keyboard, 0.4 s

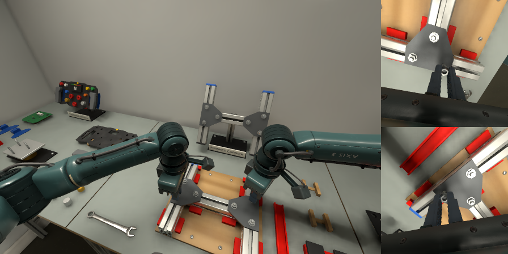R 188 444 268, 0 100 0, -72 0 -70, 12. L -41 444 277, 0 100 0, -27 0 -96, 12. Base. Camera 1382, 0 59 81, 100 0 0

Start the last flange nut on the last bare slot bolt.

R> f3 x12 L> d1 f3 x12
